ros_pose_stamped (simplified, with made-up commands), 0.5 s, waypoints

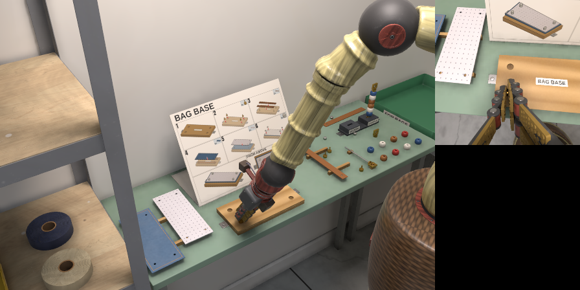R 552 118 50, 47 -16 -87, -32 -95 0, 2. Base. Camera 42 965 975, 47 -68 -57, -84 -55 -4
pose: {position: {x: 0.5523, y: 0.1183, z: 0.0499}, orientation: {x: 0.954, y: -0.154, z: 0.252, w: 0.043}}
gripper: {position: 0.0023}
base: {forward: 0.0000, left: 0.0000, turn_left: 0.000}

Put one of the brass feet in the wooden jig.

pose: {position: {x: 0.5514, y: 0.1219, z: 0.0455}, orientation: {x: 0.956, y: -0.154, z: 0.245, w: 0.040}}
gripper: {position: 0.0005}
